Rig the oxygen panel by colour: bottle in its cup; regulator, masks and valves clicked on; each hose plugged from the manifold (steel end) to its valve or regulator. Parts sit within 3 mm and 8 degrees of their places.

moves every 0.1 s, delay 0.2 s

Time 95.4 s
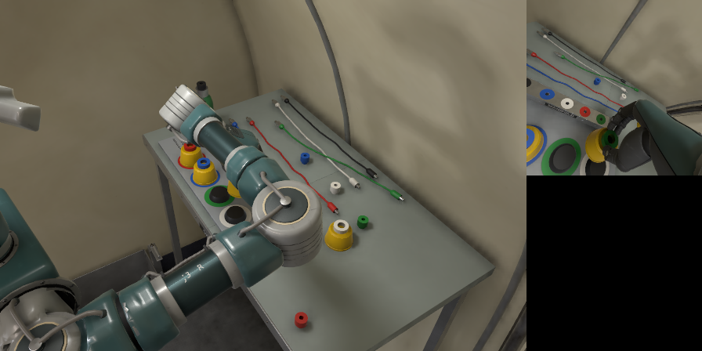C542 R484673441500600500593500536025t515528624i524567625m507567625r490543556l478542551e506627359

R478513510
R489510504
Rt502513496
R499500500
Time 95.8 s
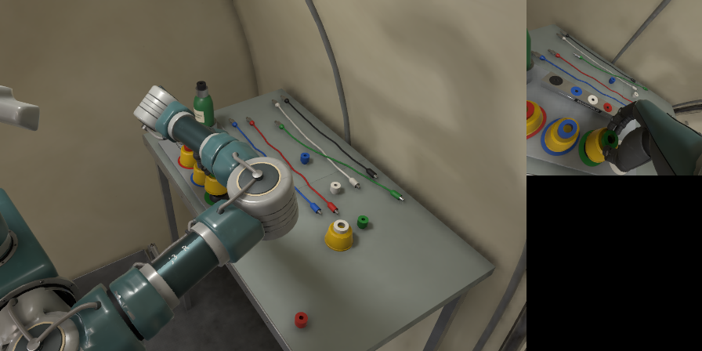C542 R472678447500600500593500536025t515528624i524567625m507567625r490543556l478542551e497625370

hold
hold
R501503498502500499500
R502506496503500499500t501513497i499493498
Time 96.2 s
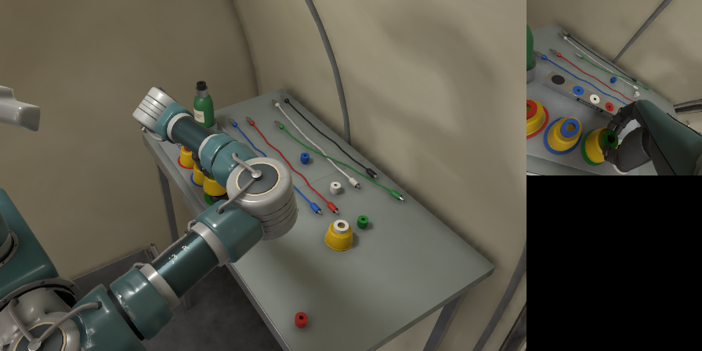C542 R472679447500600500593500536024t516528624i524567625m507567625r490543556l478542551e497626371

R503508495502500499500
R502506497501500499500
R501505499t501509498i499496499m500495498
R500505500
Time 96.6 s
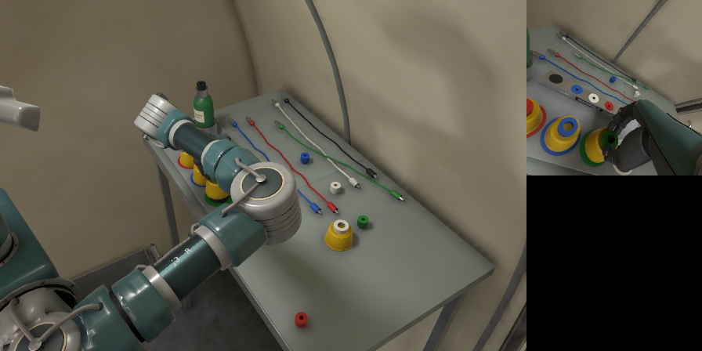C542 R473681446501600503593498535024t516528624i524567625m507567625r490543556l478542551e498627369

R499508500
R499511500
R498514500
R498514499
